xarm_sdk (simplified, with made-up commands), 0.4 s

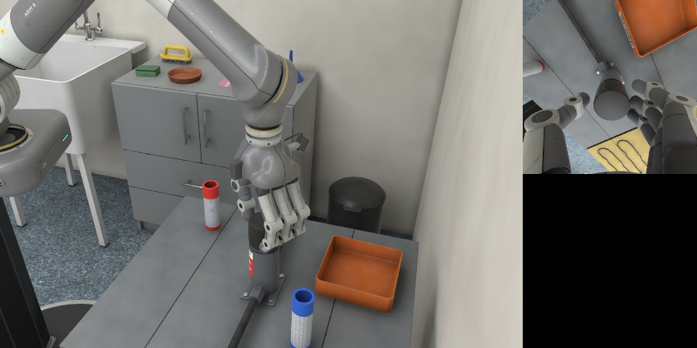R 637 -213 161, 0 0 -100, 60 -80 0, 71, tips 0 -48 176, 30 45 178, 0 46 178, -30 45 178. Camera 632 -916 696, 0 85 -52, 100 0 0
arm.set_servo_cartesian([636.7, -213.2, 161.1, -179.9, 0.0, 37.1])
arm.set_gripper_position(394)
arm.move_thumb(0.0, -47.7, 175.7)
arm.move_index(30.3, 45.3, 178.2)
arm.move_middle(0.0, 46.2, 177.8)
arm.move_ring(-30.3, 45.0, 178.0)

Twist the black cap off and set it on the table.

arm.set_servo_cartesian([639.7, -212.6, 161.2, -179.9, 0.0, -13.6])
arm.move_thumb(0.0, -47.8, 175.7)
arm.move_index(30.3, 45.0, 178.5)
arm.move_middle(0.0, 46.7, 177.9)
arm.move_ring(-30.3, 45.3, 178.1)
